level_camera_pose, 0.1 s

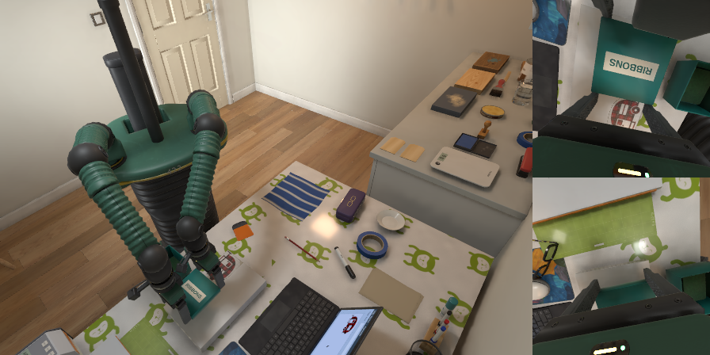R -340 928 447, -2 100 -3, -76 0 65, 95. L -248 928 557, 3 100 3, -76 0 65, 95. Base. Camera 1026, -4 67 74, 100 6 0
R415732362498600497424500565095 L438732389503600503424500565095 B500500500

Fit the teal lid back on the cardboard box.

R415731362498600498424500565095 L438731388502600503424500565095
